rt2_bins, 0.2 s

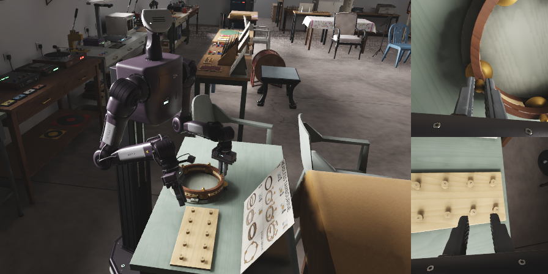R 398 -325 195, 46 -13 -88, 32 -90 30, 28. L 386 65 101, 0 0 -100, -100 9 0, 13. Base. Camera 919 -1183 973, -40 80 -45, 88 47 3

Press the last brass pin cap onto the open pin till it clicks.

0 128 128 128 128 128 128 190 128 132 122 128 128 127 255 128 128 128
